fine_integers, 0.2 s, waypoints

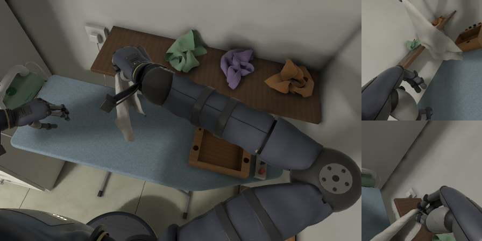R 493 -51 1311, 26 26 -93, 66 66 37, 0, tips 17 48 123, 25 57 124, 6 47 124, -10 43 56, -22 42 51. L 412 181 1083, 30 -30 -91, -64 64 -42, 36, tips 15 -21 124, 24 -72 125, 6 -73 125, -10 -40 66, -22 -39 59. Base. Camera 120 -253 1833, 47 5 -88, 22 -97 7
49266,-5109,131140,11267,27244,5239,0,1726,4808,12319,2451,5694,12405,570,4704,12396,-1049,4309,5577,-2196,4202,5109,41250,18107,108317,-11179,26913,-6004,3634,1479,-2115,12418,2357,-7231,12542,597,-7265,12518,-977,-3998,6622,-2168,-3895,5949,0,0,0

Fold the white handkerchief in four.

49218,-5093,131038,11096,27335,5264,0,2137,8545,9856,2008,3926,11573,397,2895,11142,-1071,4336,5534,-2127,4113,5145,41376,17985,108308,-11242,26992,-6011,3745,1474,-1959,12418,2357,-7391,12544,596,-7374,12521,-982,-4008,6596,-2125,-3895,5875,-3,0,-3
